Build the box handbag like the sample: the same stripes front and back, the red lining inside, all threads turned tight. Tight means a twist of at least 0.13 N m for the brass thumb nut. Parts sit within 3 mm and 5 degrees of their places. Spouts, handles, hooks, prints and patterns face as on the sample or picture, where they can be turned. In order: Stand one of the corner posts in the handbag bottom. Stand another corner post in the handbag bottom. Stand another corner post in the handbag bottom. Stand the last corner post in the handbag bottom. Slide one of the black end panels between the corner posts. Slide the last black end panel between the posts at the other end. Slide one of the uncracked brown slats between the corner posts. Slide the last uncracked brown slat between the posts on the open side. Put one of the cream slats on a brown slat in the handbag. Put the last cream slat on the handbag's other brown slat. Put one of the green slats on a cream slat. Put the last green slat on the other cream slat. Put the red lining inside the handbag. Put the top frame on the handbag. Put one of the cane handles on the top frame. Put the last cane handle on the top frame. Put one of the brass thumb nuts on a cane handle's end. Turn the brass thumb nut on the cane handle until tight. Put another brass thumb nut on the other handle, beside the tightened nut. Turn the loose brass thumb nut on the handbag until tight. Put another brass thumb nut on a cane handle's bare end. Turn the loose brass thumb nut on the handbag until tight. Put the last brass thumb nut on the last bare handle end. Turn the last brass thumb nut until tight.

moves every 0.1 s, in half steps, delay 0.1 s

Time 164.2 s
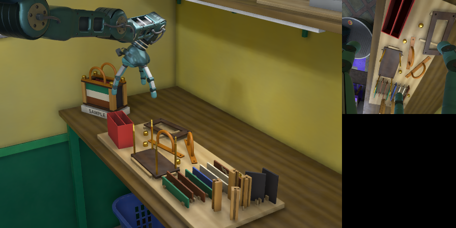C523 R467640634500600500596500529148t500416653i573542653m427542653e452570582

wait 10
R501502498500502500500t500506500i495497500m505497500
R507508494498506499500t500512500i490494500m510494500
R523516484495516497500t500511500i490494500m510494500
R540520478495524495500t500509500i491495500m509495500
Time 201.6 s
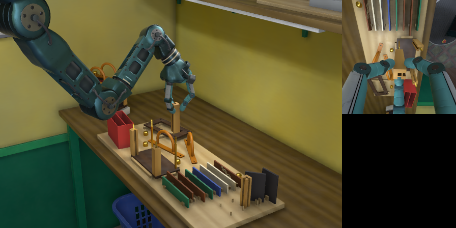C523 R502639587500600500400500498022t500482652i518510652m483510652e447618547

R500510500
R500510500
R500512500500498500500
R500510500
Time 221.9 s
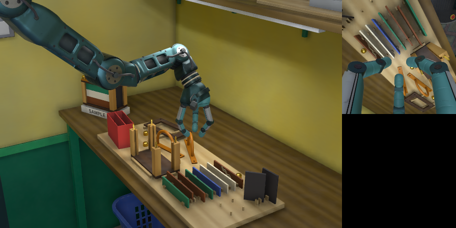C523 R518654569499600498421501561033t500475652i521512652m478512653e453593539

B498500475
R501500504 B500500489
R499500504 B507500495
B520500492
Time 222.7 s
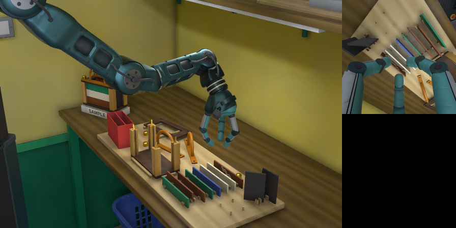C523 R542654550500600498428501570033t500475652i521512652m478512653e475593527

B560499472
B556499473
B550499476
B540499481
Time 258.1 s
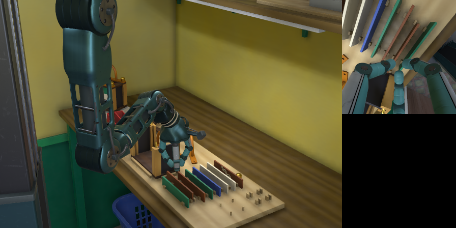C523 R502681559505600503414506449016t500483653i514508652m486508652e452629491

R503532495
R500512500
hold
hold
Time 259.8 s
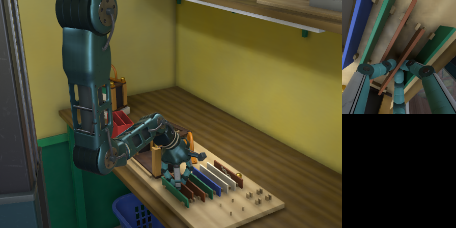C523 R503693559507600504414508449007t500486653i508505653m489506652e452629490

Rt500530480i467481468m531482473
R500498500m528484475
R500488500i469482470m527484476
R500472500m528484474
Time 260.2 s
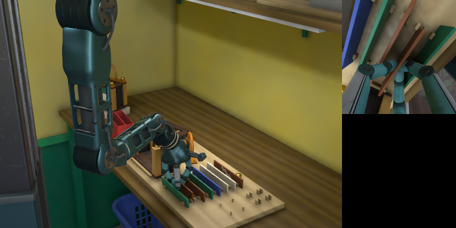C523 R503693559506600504414507449001t500487652i506503651m494503650e452629490

R500442500
R500414500
R500400500
R500396502
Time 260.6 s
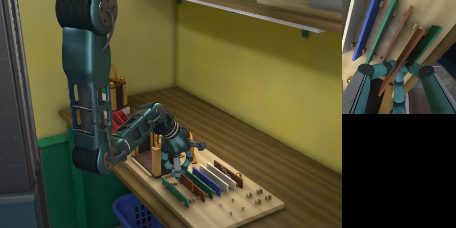C523 R503679559507600504414508449001t500487652i506503651m494503650e452629490

R496398507
R487404516
R470428538
R453458559
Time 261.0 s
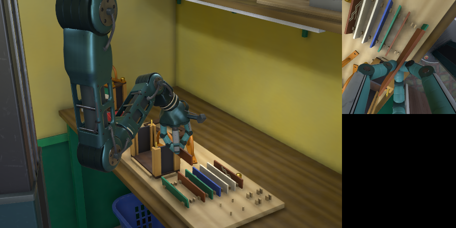C523 R501658561507600504414508449001t500488652i506503651m494503650e455629497

R440482575
R436494582
R434500584
R436500582
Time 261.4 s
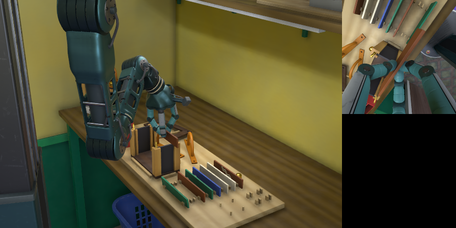C523 R488654577507600504414508449001t500488652i506503651m494503650e456627510

R439500577
R443504570
R459516549500500502500
R478528528
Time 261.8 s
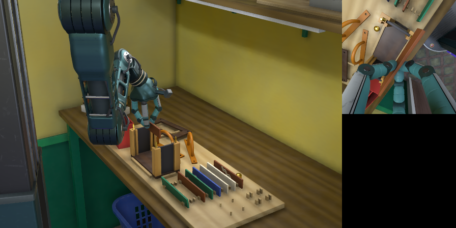C523 R475655593507600503414507449001t500488652i506503651m494503650e454624522

R492528510
R500520500
R501510498
hold
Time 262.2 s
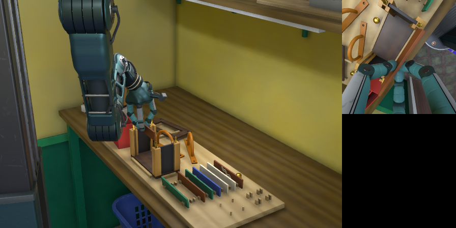C523 R473660595506600503414507449001t500488652i506503651m494503650e454624521

hold
hold
R500502500499500502500
R502506501495500505500
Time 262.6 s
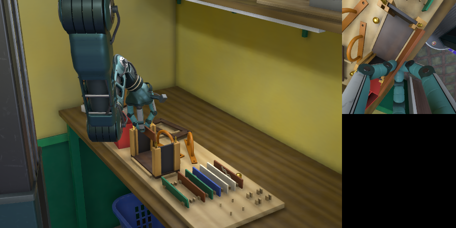C523 R473660595506600504414507449001t500488652i506503651m494503650e454624521

R502508501495500505500
R500510500
R498510500
R500510500
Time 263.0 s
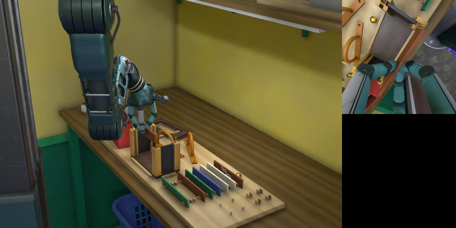C523 R473662595503600501414503449001t500488652i506503651m494503650e454624522

R500510500
R500510498
R500510498
R500510500
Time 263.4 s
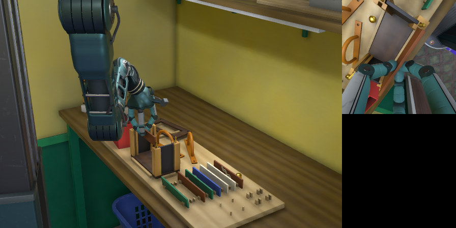C523 R473664595503600501414503449001t500488652i506503651m494503650e454624522

R500510500
R500510500
R500508500
hold
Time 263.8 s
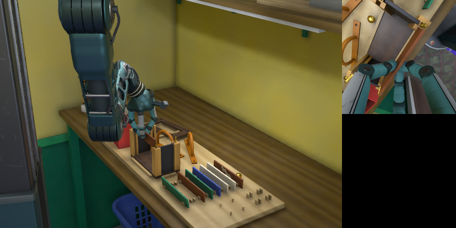C523 R473667595503600501414503449001t500488652i506503651m494503650e454624521

hold
hold
R500504500
R500512500
R500530500
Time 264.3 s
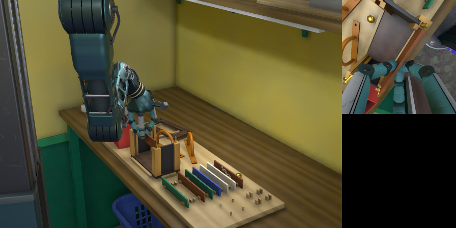C523 R473668595503600501414503449001t500488652i506503651m494503650e454624521

R500548500
R500562500499500502500
R500568500
R502564500500500500500
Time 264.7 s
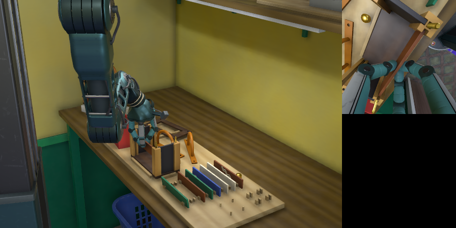C523 R473679595502600500414502449001t500488652i506503651m494503650e454624520

R501556498
R500536500
R500518500t500522487i475486479m522487482
R500506500t500508496i491495494m508495495
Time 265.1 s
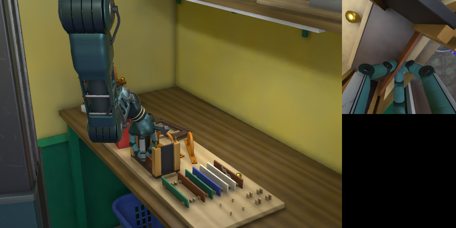C523 R473689595502600500414502449001t500487652i506503651m494503650e454624521

R500504500t500499500i501500500m499500500
Rt500499500
Rt500499500i501501500m499501500
Rt500499499i501501499m498501499
